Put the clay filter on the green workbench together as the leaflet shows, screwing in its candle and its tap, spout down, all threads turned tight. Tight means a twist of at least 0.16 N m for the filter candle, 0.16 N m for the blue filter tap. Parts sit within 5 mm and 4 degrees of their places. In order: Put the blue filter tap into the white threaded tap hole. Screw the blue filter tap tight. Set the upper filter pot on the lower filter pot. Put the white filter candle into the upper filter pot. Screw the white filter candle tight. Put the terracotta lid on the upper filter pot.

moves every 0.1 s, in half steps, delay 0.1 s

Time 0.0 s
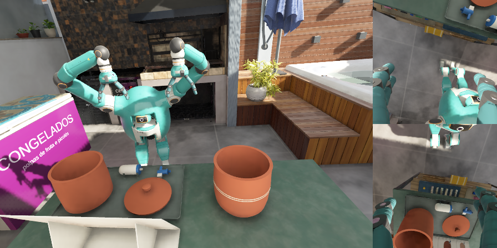C527 R392573492500600500599500517126t500425646i512574647m488574647e324545503 L486572486500600500401500483126t500575645i512426647m488426647e520549543

hold
R500494502e504506488 L500492502
R500478504498500500500e509510470 L500476504498500500500e498480504
R500460504e515500468 L498458506e498464506
R498446506498500500500e512476486 L498446506498500500500e494454506
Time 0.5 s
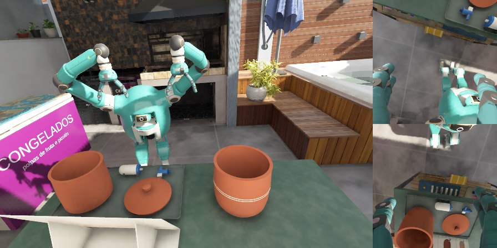C527 R392568493500600498599500517126t500425646i512574647m488574647e326545498 L486567487500600499401500483126t500575645i512426647m488426647e519545544

R498444506498500500500e508460504 L498442504498500500500e490448508
R500450504e504456512 L500448504e490450508
R500456502e500456516 L500456502e492454508
R500462498e500458516 L502462498e492458506
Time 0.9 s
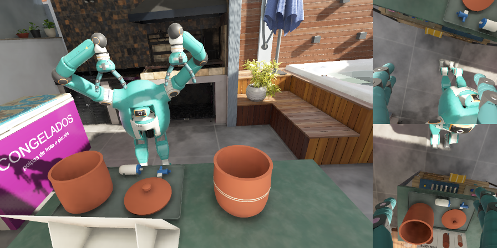C527 R392557494500600497599500517126t500425646i512574647m488574647e327536500 L485555488500600498401500483126t500575645i512426647m488426647e517534546

R500470494e500462516 L502470494e492466502
R502486490504500500500e498472514 L502490490502500500500e492472500
R502504488 L502508488504500500500
R502508492502500500500
